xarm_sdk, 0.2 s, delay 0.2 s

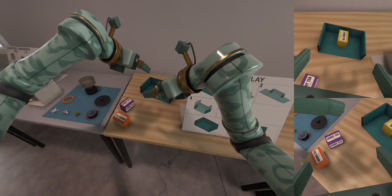R 486 13 254, 52 56 -65, 73 -68 0, 110. L 564 115 296, 71 -31 -63, -39 -92 2, 107. Base. Head 9 43. Camera 193 12 476, 72 11 -68, 15 -99 0
right.set_servo_cartesian([485.9, 12.8, 254.3, -179.9, -49.8, 46.7])
right.set_gripper_position(846)
left.set_servo_cartesian([564.3, 114.9, 295.9, 178.5, -51.1, -21.8])
left.set_gripper_position(826)
base.move(0.0, 0.0, 0.0)
head.move(8.6, 43.0)

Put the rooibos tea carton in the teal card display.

right.set_servo_cartesian([477.9, 83.7, 179.4, -180.1, -49.8, 58.7])
left.set_servo_cartesian([498.6, 148.3, 356.2, 179.0, -50.9, -22.7])
left.set_gripper_position(849)
head.move(8.5, 43.0)
